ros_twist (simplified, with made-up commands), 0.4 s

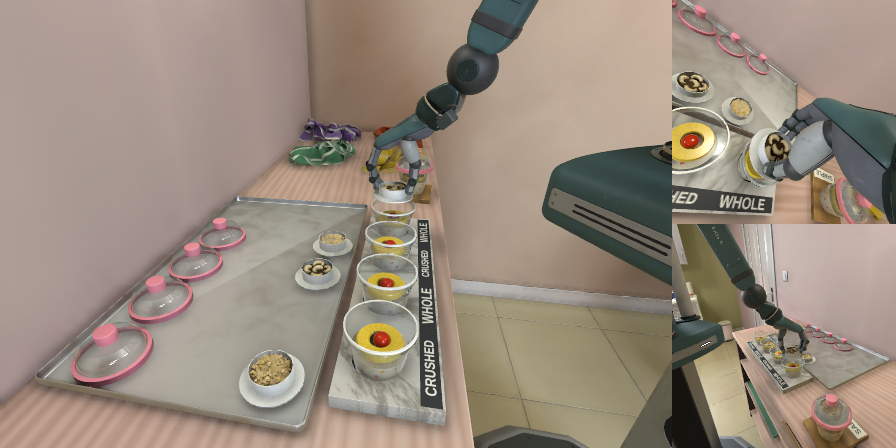R 370 305 123, 0 0 -100, 74 67 0, 48, tips 15 14 125, 21 77 125, 4 76 126. Base. Camera -215 596 375, 85 -25 -46, -30 -95 -2

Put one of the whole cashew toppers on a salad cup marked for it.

twist: {linear: {x: 0.004, y: -0.006, z: -0.059}, angular: {x: 0.00, y: 0.00, z: -0.04}}
gripper: {position: 0.033}
thumb: {thumb_x: 0.000, thumb_y: 0.000, thumb_z: 0.000}
index: {index_x: 0.000, index_y: 0.000, index_z: 0.000}
middle: {middle_x: 0.000, middle_y: 0.000, middle_z: 0.000}
cmd_vel: {linear: {x: 0.000, y: 0.000}, angular: {z: 0.000}}
